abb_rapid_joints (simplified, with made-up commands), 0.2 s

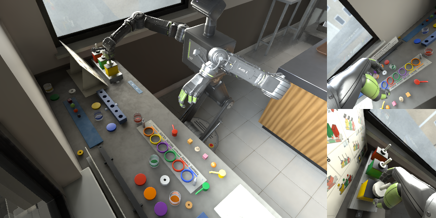R joints 107 51 -116 79 72 -102 124, 513 -457 144, -2 -1 -100, -17 -99 1, 59, tips 14 10 125, 24 84 125, 6 84 125, -10 42 59, -22 41 54. L joints 140 72 -106 113 93 -86 40, 425 329 347, -1 0 -100, -100 0 1, 58, tips 15 -11 124, 24 -83 125, 7 -83 125, -10 -40 66, -22 -39 60. Torso joints 456. Base. Camera 872 785 962, -38 -57 -73, -83 55 1
T_ROB_R: MoveAbsJ [106.6,51.0,-115.6,79.4,72.2,-102.4,123.7], v10, fine, tool0;
T_ROB_R: g_MoveTo 59.0;
T_ROB_R: Set_thumb [14.1,10.3,124.6];
T_ROB_R: Set_index [23.5,84.4,125.1];
T_ROB_R: Set_middle [5.7,84.2,125.3];
T_ROB_R: Set_ring [-9.9,41.8,59.5];
T_ROB_R: Set_little [-22.0,40.6,53.7];
T_ROB_L: MoveAbsJ [140.3,72.3,-105.7,113.0,92.8,-86.1,39.9], v10, fine, tool0;
T_ROB_L: g_MoveTo 57.6;
T_ROB_L: Set_thumb [14.7,-10.6,124.3];
T_ROB_L: Set_index [24.1,-83.2,125.2];
T_ROB_L: Set_middle [6.7,-83.1,125.3];
T_ROB_L: Set_ring [-9.7,-40.1,65.8];
T_ROB_L: Set_little [-21.6,-38.8,59.6];
Set_torso [456.0];
Set_base [0.0,0.0,0.0];

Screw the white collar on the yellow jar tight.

T_ROB_R: MoveAbsJ [110.9,59.0,-118.3,92.2,64.2,-91.3,106.9], v300, fine, tool0;
T_ROB_R: g_MoveTo 58.8;
T_ROB_R: Set_thumb [14.1,9.4,124.6];
T_ROB_R: Set_index [23.3,83.4,125.7];
T_ROB_R: Set_middle [6.7,83.4,125.9];
T_ROB_R: Set_ring [-9.9,40.7,64.1];
T_ROB_R: Set_little [-22.0,40.6,56.7];
T_ROB_L: MoveAbsJ [140.3,72.2,-105.7,112.8,92.8,-86.1,39.9], v10, fine, tool0;
T_ROB_L: g_MoveTo 57.8;
T_ROB_L: Set_thumb [14.8,-11.2,124.5];
T_ROB_L: Set_index [24.1,-83.4,125.2];
T_ROB_L: Set_middle [6.6,-82.5,125.3];
T_ROB_L: Set_ring [-9.8,-40.0,65.8];
T_ROB_L: Set_little [-21.4,-38.8,59.6];
Set_base [0.1,-0.1,0.0];
